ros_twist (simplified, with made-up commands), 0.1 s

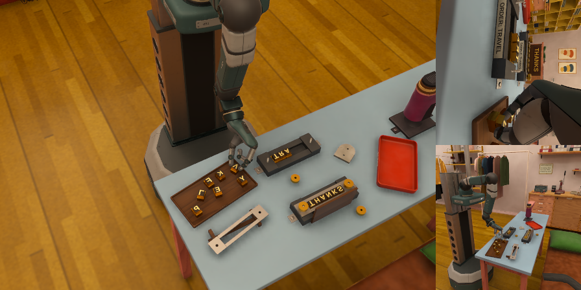R 471 -61 755, 40 -54 -74, 81 59 0, 7, tips 15 30 124, 16 62 126, 6 43 73. Camera 1160 -403 1894, -55 22 -80, 39 92 -1

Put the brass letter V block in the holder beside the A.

twist: {linear: {x: 0.002, y: -0.005, z: 0.015}, angular: {x: 0.49, y: 0.32, z: -0.42}}
gripper: {position: 0.007}
thumb: {thumb_x: 0.000, thumb_y: 0.000, thumb_z: 0.000}
index: {index_x: 0.000, index_y: 0.000, index_z: 0.000}
middle: {middle_x: 0.000, middle_y: 0.000, middle_z: 0.000}
